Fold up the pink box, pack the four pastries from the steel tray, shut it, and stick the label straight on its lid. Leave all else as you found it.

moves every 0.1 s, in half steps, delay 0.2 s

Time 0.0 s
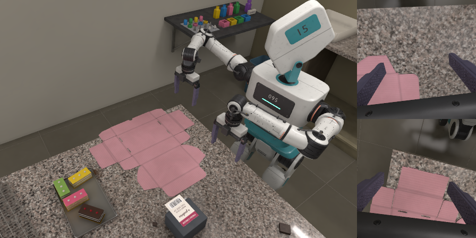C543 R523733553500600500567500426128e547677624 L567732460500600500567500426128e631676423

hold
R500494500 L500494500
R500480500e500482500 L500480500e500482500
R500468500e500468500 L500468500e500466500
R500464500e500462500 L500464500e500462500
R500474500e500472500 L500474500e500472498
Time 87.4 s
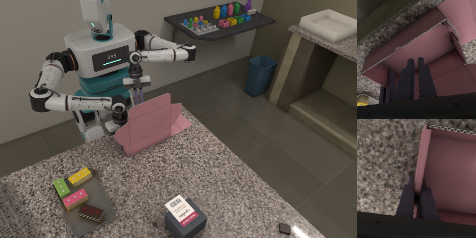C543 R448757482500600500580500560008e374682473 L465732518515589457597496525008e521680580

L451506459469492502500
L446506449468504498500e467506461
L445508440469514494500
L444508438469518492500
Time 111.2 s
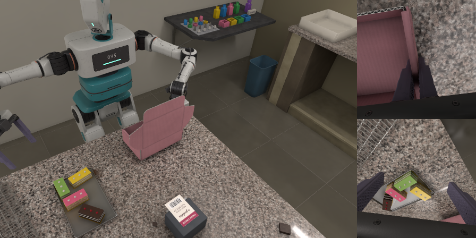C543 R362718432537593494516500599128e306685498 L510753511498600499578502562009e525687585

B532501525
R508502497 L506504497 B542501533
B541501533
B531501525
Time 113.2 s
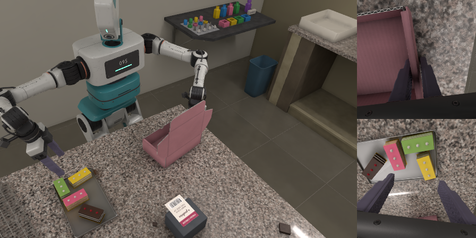C543 R403720424530595510464501593078e336684468 L532758509499600499571501571030e539690584

R524532529497464504500 L500412500
R522544529497464504500 L500392500
R521554527499468504500 L498390500e493444493
R516562518499478504500 L498392502500502500500e491440493
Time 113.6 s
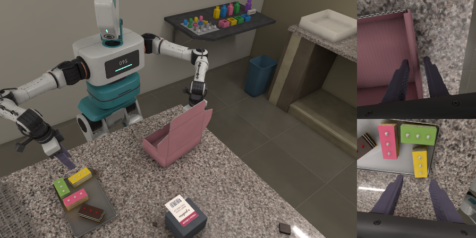C543 R408726430523596516440501580053e339684466 L532745509499600499571502571030e539683584

R509562509500486502500 L499394506498506500505
R503538504 L498396516496516499500
L497400524494526497510e499452526
R500500500 L494412531490532497500e501446536
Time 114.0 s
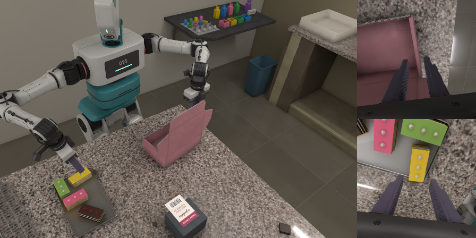C543 R411738434518597519428500570053e340685466 L532724510499600498572502569030e538673584

L492426533490534497513e502450549
L493442535490536499500e506468549
L493454535490536499505
L493466535488536496500
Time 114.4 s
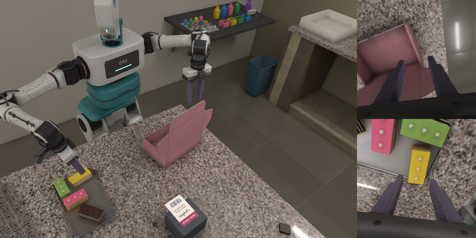C543 R411739434518596519428500570053e340686466 L531704516500600491586504551046e538663592

L494476533488536496505
L491488535490536499500
L491500535490534499504
L494510531490532499500
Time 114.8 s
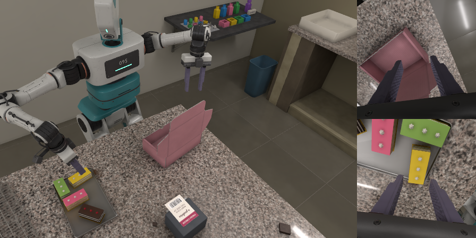C543 R411739434518596519428500570053e340685466 L530696524499598482597505524056e541662603

L495516526492528499500
L496512514496516499500
L497504506
hold
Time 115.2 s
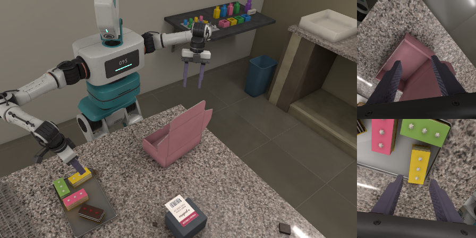C543 R411739434518596519428500570053e340685466 L528697531495597475600505500060e543667613

hold
hold
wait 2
R500500502
hold
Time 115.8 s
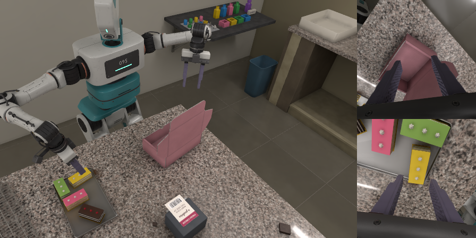C543 R411739434518596519428500570053e340685466 L528698531495597475600505498060e543667614

hold
hold
R498526500
R498554500
R498562500
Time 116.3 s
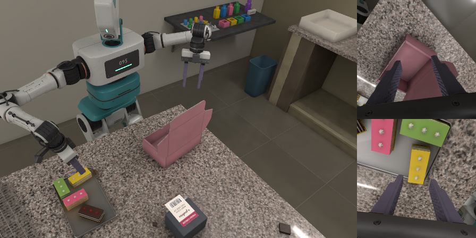C543 R411740434518596519428500570053e339686466 L528698531495597475600505498060e543667613

R500556500
R500544500
R500530500
R500514500498500500500
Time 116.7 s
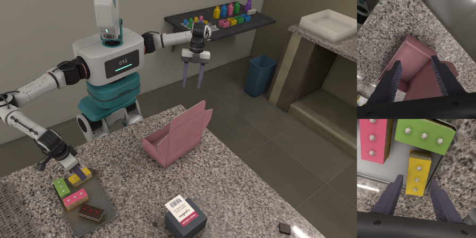C543 R411753434518596519428499570053e339687466 L528698531495597475600505498060e543667613

R500504500
hold
R500500500500500500497
hold
